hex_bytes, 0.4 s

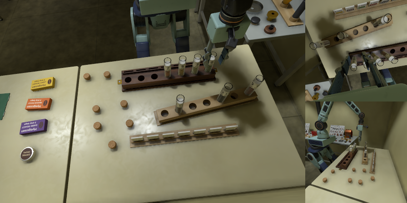R 186 524 418, -1 100 1, -99 0 -16, 46. Base. Camera 728, -7 90 44, 100 8 0

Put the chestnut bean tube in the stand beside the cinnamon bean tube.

A1C3A07F28027FB792AA6800800800
